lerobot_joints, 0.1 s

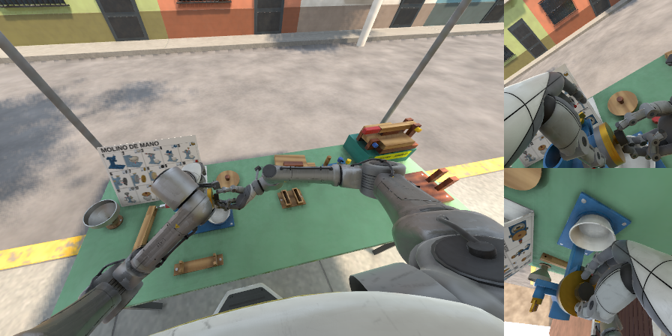R joints 45 44 -71 103 125 -30 121, 511 42 167, 6 97 25, -28 26 -92, 39, tips 14 23 134, 26 78 135, 6 78 135, -11 44 71. L joints 23 19 -45 134 -5 -105 57, 515 80 255, 13 -9 -99, -99 -3 -13, 62, tips 10 2 134, 16 -105 135, 7 -47 80, -10 -43 71. Torso joints 823. Base. Head -12 49. Camera 133 -17 759, 64 -13 -76, -20 -98 0
{"right_j1.pos": 45.1, "right_j2.pos": 43.6, "right_j3.pos": -71.2, "right_j4.pos": 102.6, "right_j5.pos": 125.4, "right_j6.pos": -30.0, "right_j7.pos": 121.0, "right_grip.pos": 37, "right_thumb_x.pos": 14.0, "right_thumb_y.pos": 23.1, "right_thumb_z.pos": 134.3, "right_index_x.pos": 25.9, "right_index_y.pos": 78.0, "right_index_z.pos": 135.2, "right_middle_x.pos": 6.3, "right_middle_y.pos": 77.9, "right_middle_z.pos": 135.0, "right_ring_x.pos": -10.7, "right_ring_y.pos": 43.8, "right_ring_z.pos": 70.9, "left_j1.pos": 22.6, "left_j2.pos": 18.6, "left_j3.pos": -45.0, "left_j4.pos": 133.9, "left_j5.pos": -4.6, "left_j6.pos": -105.1, "left_j7.pos": 56.6, "left_grip.pos": 60, "left_thumb_x.pos": 9.9, "left_thumb_y.pos": 2.2, "left_thumb_z.pos": 134.0, "left_index_x.pos": 16.3, "left_index_y.pos": -104.9, "left_index_z.pos": 135.4, "left_middle_x.pos": 7.1, "left_middle_y.pos": -46.8, "left_middle_z.pos": 79.7, "left_ring_x.pos": -10.5, "left_ring_y.pos": -43.4, "left_ring_z.pos": 71.0, "t1.pos": 823.2, "forward.pos": 0.0, "left.pos": 0.0, "turn_left.pos": 0.0, "pan.pos": -11.5, "tilt.pos": 48.8}

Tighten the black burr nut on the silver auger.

{"right_j1.pos": 44.8, "right_j2.pos": 45.1, "right_j3.pos": -76.9, "right_j4.pos": 108.1, "right_j5.pos": 108.8, "right_j6.pos": -12.6, "right_j7.pos": 108.6, "right_grip.pos": 38, "right_thumb_x.pos": 13.8, "right_thumb_y.pos": 22.7, "right_thumb_z.pos": 134.3, "right_index_x.pos": 25.9, "right_index_y.pos": 78.2, "right_index_z.pos": 135.1, "right_middle_x.pos": 6.3, "right_middle_y.pos": 77.6, "right_middle_z.pos": 134.9, "right_ring_x.pos": -10.7, "right_ring_y.pos": 43.8, "right_ring_z.pos": 70.6, "left_j1.pos": 22.1, "left_j2.pos": 17.2, "left_j3.pos": -49.8, "left_j4.pos": 128.9, "left_j5.pos": -9.5, "left_j6.pos": -106.0, "left_j7.pos": 57.9, "left_grip.pos": 60, "left_thumb_x.pos": 9.6, "left_thumb_y.pos": 2.1, "left_thumb_z.pos": 134.0, "left_index_x.pos": 16.3, "left_index_y.pos": -104.5, "left_index_z.pos": 135.4, "left_middle_x.pos": 7.1, "left_middle_y.pos": -46.6, "left_middle_z.pos": 79.6, "left_ring_x.pos": -10.5, "left_ring_y.pos": -43.5, "left_ring_z.pos": 70.7, "t1.pos": 822.4, "forward.pos": 0.0, "left.pos": 0.0, "turn_left.pos": 0.0, "pan.pos": -11.5, "tilt.pos": 48.8}
